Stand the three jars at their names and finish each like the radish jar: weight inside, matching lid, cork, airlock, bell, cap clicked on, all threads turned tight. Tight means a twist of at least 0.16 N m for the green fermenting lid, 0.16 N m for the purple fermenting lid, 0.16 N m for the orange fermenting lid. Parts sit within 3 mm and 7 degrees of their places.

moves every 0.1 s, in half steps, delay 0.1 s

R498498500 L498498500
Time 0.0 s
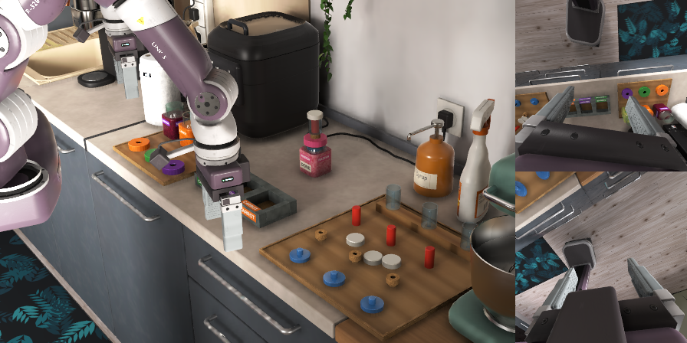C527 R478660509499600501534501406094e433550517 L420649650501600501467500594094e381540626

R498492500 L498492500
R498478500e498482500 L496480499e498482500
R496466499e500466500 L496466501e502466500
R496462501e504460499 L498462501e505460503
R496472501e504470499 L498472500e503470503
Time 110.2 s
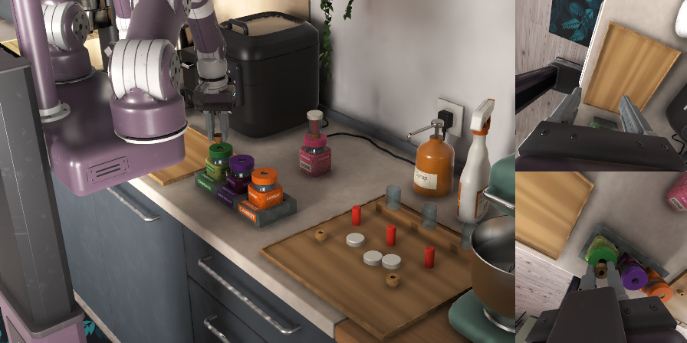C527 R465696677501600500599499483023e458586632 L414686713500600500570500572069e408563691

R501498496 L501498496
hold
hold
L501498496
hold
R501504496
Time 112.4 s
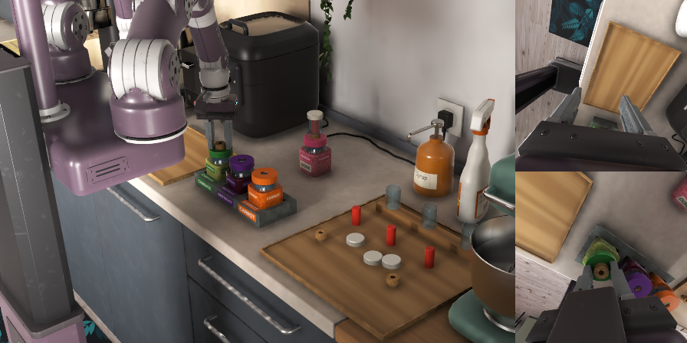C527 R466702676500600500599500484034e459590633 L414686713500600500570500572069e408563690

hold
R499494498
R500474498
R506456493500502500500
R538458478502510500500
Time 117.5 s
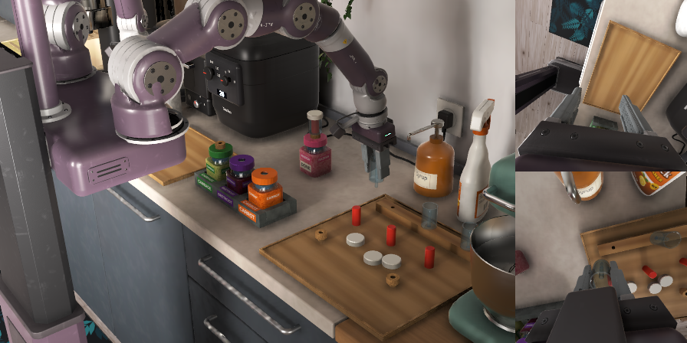C527 R552700636511599507559500419033e507593603 L414686713500600500570500572069e408563691

R397476546500478502500
R397478546500476502500
R395478546500474502500
R395476546501474502500
R397476544501474502500
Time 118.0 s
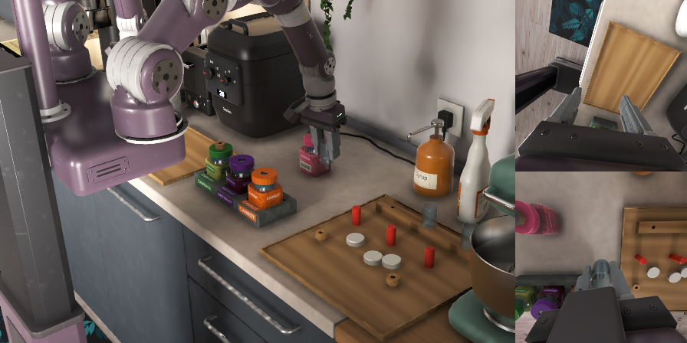C527 R525694650509599509575500434033e492581612 L414686713500600500570500572069e408563691

R397476544500474502500
R397478546500472502500
R395478546500472502500
R396476544500472500500
R396476544502472500500
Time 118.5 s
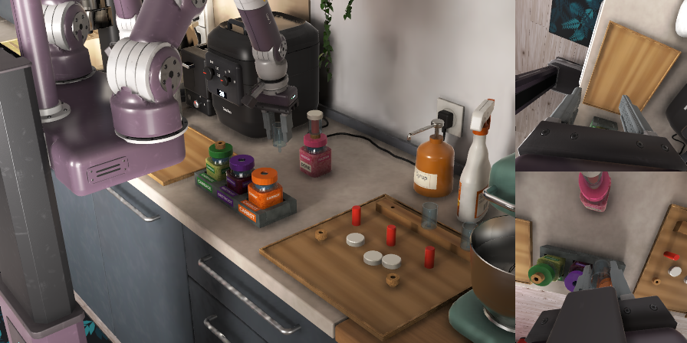C527 R498688662507599511589499455033e476574619 L414686713500600500570500572069e408563691

R396480544501472502500
R397482544500472502500
R401488545500472502500
R409496540500476502500
R432508529501482502500
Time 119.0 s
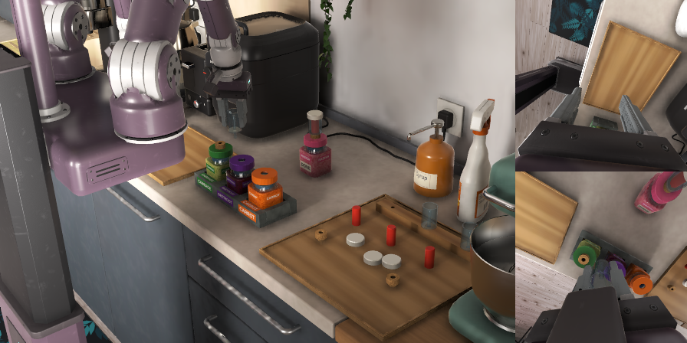C527 R472685675503599511598499478033e460573625 L414686713500600500570500572069e408563690

R458518515501490502500
R482514506502496500500
hold
hold
R499498496
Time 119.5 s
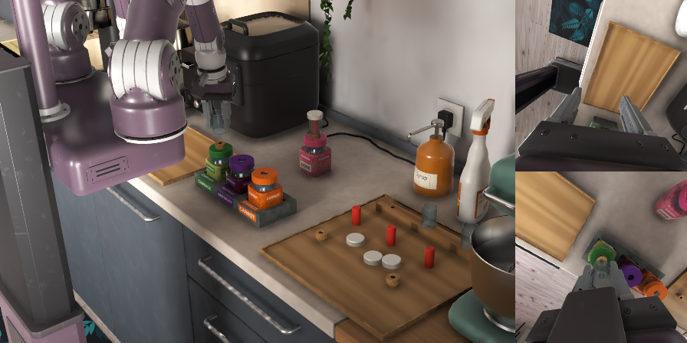C527 R466688677502599512598500483033e458576627 L414686713500600500570500571069e408563690

hold
hold
R500504498
R500510498
R500512498
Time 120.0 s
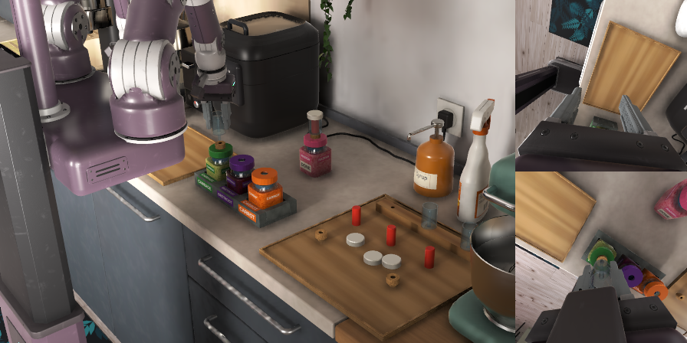C527 R466689677502599512598500483033e458577627 L414686713500600500570500572069e408563690

R499512498
R499514498
R499516498
R499516496
R499516496
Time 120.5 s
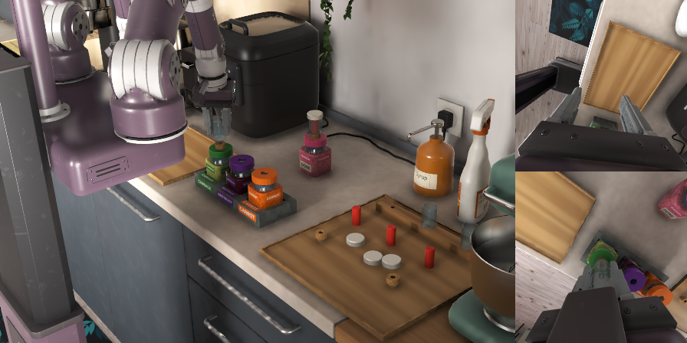C527 R466693677503599512598500483033e458580628 L414686713500600500570500572069e408563690

R499510498
R500506498
hold
hold
hold
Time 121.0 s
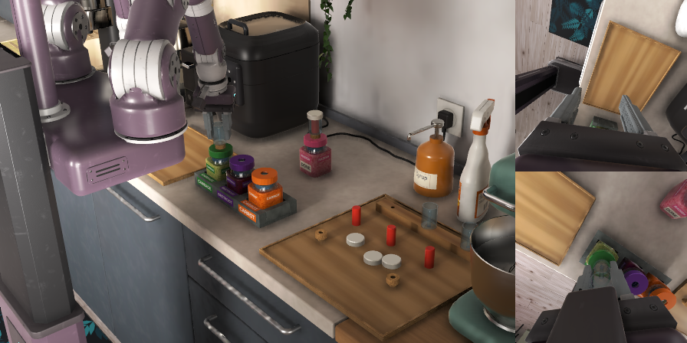C527 R466695677502599512598500483033e458582629 L414686713500600500570500572069e408563690

R499500496500500500510
hold
hold
hold
R499494498
R499478498
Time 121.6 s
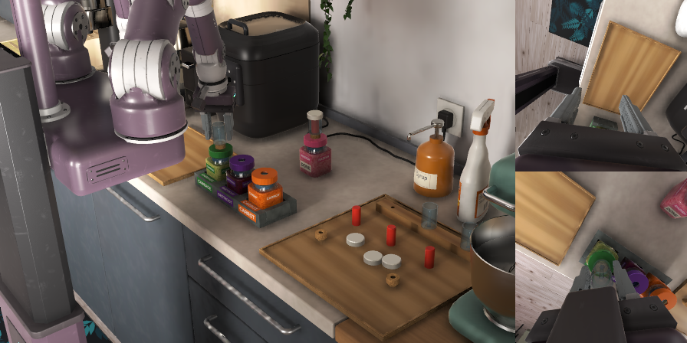C527 R466695677502599512598500483043e458582629 L414686713500600500570500572069e408563690

R500458498
R501440496
R504434493
R525444479498506501500
R552464463498514501500
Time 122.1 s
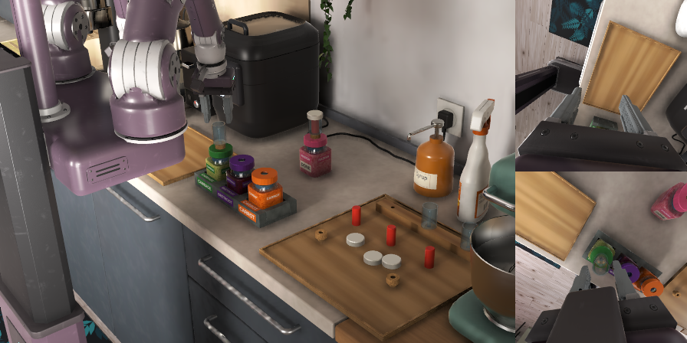C527 R468681676502599512598500481043e459571624 L414686713500600500570500572069e408563690

R569492448496520501500
R579514440496522501495
R584526439496524501500
R584530439496526501500
R582534439496526501500
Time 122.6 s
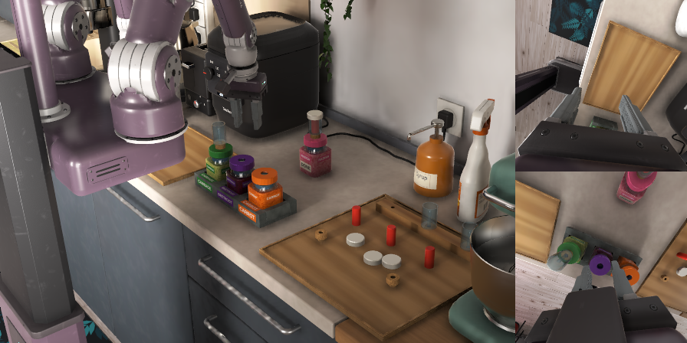C527 R489685661502600508592501461038e472570619 L414686713500600500570500571069e408563691

R582534439496526499500
R582534439496526499500
R582534439498526501500
R582534439498526501500
R584534439496526499500
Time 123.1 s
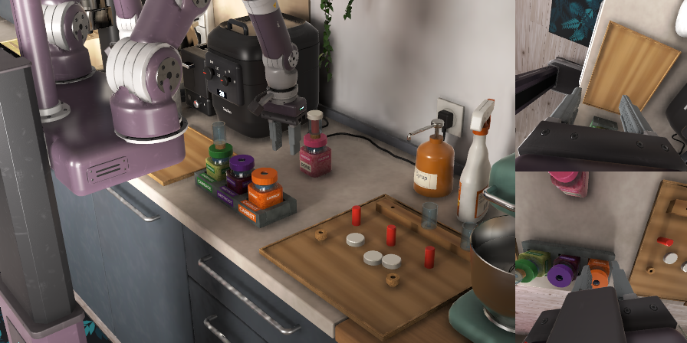C527 R511694645502600504580501440038e487577613 L414686713500600500570500571069e408563691

R584534439496526499500
R582534439498526501500
R580534438498526501500
R580536438498526501500
R577538442498524501500
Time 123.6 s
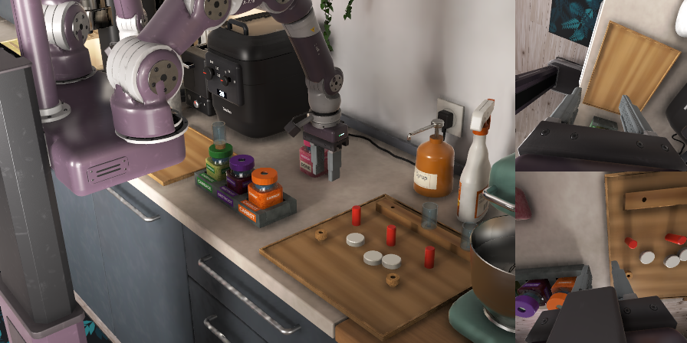C527 R532704629500600501563501423038e503587604 L414686713500600500570500572069e408563691

R569536450498520500500
R549530464498514500500
R530524476498508500500
R513514489
R501504496500502498500
